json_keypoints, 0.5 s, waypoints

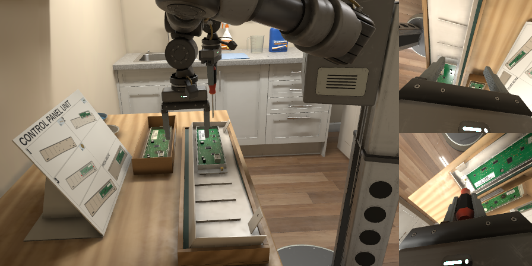R 451 -104 243, -1 -1 -100, 4 100 -1, 28. L 418 310 201, -2 1 -100, 95 30 -1, 91. Base. Camera 171 1025 516, 26 -88 -38, -96 -27 -3
{"right": {"points": [452.3, -103.7, 363.4, 450.4, -128.5, 243.6, 452.3, -80.3, 243.3]}, "left": {"points": [420.3, 309.1, 321.0, 471.1, 326.6, 200.3, 365.8, 292.8, 201.8]}, "base": [0.0, 0.0, 0.000]}

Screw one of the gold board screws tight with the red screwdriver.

{"right": {"points": [451.8, -104.0, 327.9, 450.0, -114.8, 208.0, 451.2, -94.8, 207.8]}, "left": {"points": [420.5, 308.8, 321.2, 471.1, 326.3, 200.4, 365.8, 292.6, 202.1]}}
